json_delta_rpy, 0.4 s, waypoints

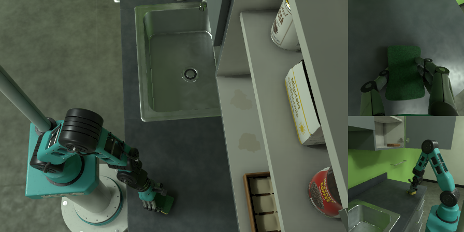R 389 -176 936, 38 -35 -86, -43 -89 17, 45, tips 0 -33 122, 19 25 123, 0 26 124, -19 27 125. Camera 421 -395 2296, 4 38 -92, 100 -9 0

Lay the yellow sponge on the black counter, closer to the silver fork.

{"arm": {"position": {"x": 0.3, "y": -0.2, "z": -0.5}, "rotation": {"roll": 0.1, "pitch": 0.1, "yaw": 0.0}, "grip": 0.73, "thumb": {"thumb_x": 0.0, "thumb_y": -15.6, "thumb_z": 0.2}, "index": {"index_x": 0.0, "index_y": 18.7, "index_z": 0.3}, "middle": {"middle_x": 0.0, "middle_y": 19.0, "middle_z": 0.2}, "ring": {"ring_x": 0.0, "ring_y": 18.9, "ring_z": -0.7}}}
